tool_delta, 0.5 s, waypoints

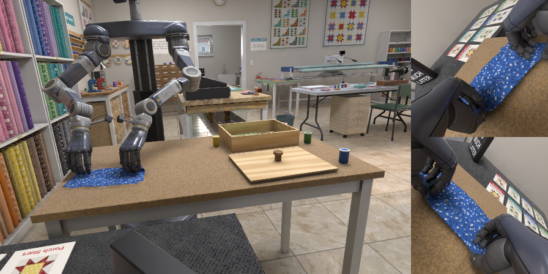R -455 344 830, 1 100 -5, 23 -5 -97, 16, tips 15 32 124, 21 62 125, 4 63 125, -13 63 121, -28 64 109. L -291 344 822, -2 100 -7, 28 7 96, 0, tips 16 -43 122, 21 -57 124, 4 -59 124, -13 -55 122, -28 -58 109. Base. Camera 360, -1 28 96, 100 5 0

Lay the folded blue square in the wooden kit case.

R500500500t500500499i500500500m500500500r500500500l500500500 L499498487500500500499t500497499i499503500m500501500r500501500l500501500 B500500500
